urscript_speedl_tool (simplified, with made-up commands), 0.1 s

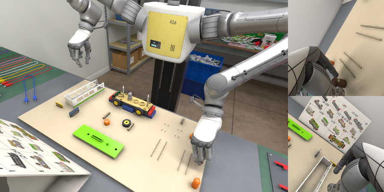R -270 320 677, 0 100 0, -47 0 -88, 14, tips 15 30 134, 16 72 135, 7 47 80, -11 43 71. L 228 466 296, 23 94 -25, 63 5 77, 16, tips 15 -28 134, 16 -74 135, 7 -47 80, -11 -44 72. Base. Camera 505, 4 59 80, 100 -6 0

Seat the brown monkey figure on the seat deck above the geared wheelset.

right: speedl(in_tool([0.000, 0.000, 0.000, 0.00, 0.00, 0.00]), a=5)
right: rq_move(221)
right: set_thumb([0.000, 0.000, 0.000])
right: set_index([0.000, 0.000, 0.000])
right: set_middle([0.000, 0.000, 0.000])
right: set_ring([0.000, 0.000, 0.000])
left: speedl(in_tool([0.002, 0.001, 0.005, 0.00, 0.00, 0.00]), a=5)
left: rq_move(216)
left: set_thumb([0.000, 0.000, 0.000])
left: set_index([0.000, 0.000, 0.000])
left: set_middle([0.000, 0.000, 0.000])
left: set_ring([0.000, 0.000, 0.000])
set_base([0.000, 0.000, 0.00])
